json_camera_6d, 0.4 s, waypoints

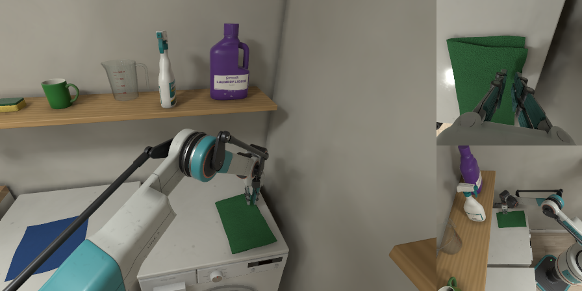R 156 250 1098, -2 85 53, 99 -6 12, 18. Camera 851, 1 -85 -52
{"arm": {"position": [0.156, 0.250, 1.098], "rotation": [-0.131, -0.523, 0.842, 0.991, -0.055, 0.120], "gripper": 0.018}}

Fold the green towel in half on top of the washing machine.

{"arm": {"position": [0.149, 0.239, 1.006], "rotation": [-0.131, -0.523, 0.842, 0.991, -0.056, 0.119], "gripper": 0.056}}
